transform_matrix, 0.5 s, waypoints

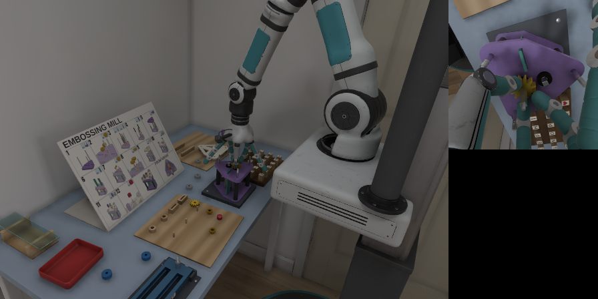R 407 -51 135, 0 0 -100, 43 -90 0, 21, tips 0 -17 144, 103 -33 137, 11 16 144, -10 16 144, -99 -32 141. Base. Camera -65 792 686, 47 -75 -46, -83 -55 5
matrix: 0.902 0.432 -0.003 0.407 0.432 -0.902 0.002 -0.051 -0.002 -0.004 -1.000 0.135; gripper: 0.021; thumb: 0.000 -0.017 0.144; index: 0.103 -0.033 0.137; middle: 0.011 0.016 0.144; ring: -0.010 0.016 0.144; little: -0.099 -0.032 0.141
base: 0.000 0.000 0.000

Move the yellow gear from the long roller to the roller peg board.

matrix: 0.902 0.432 -0.004 0.406 0.432 -0.902 0.003 -0.049 -0.003 -0.004 -1.000 0.176; gripper: 0.006; thumb: 0.000 -0.010 0.141; index: 0.091 -0.030 0.144; middle: 0.009 0.012 0.142; ring: -0.009 0.011 0.142; little: -0.100 -0.032 0.140
